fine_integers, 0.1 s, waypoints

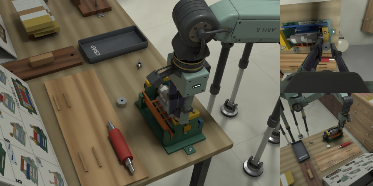R 745 57 901, 0 0 -100, 45 89 0, 25. Camera 1224 328 1514, -54 -44 -72, -65 76 2
74549,5729,90058,7323,30542,50,2497

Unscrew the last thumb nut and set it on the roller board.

74496,5621,90089,-3451,31229,52,1152
